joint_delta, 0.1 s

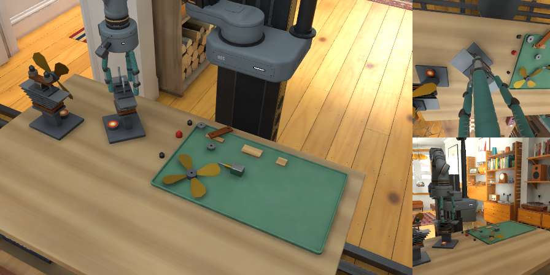R joints 95 -85 26 101 -16 62 106, 405 -220 160, 0 1 -100, -73 68 1, 72. Torso joints 790. Base. Camera 1233 449 899, -67 -32 -67, -45 89 3

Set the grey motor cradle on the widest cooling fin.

R500500499500501500499507 B500500500
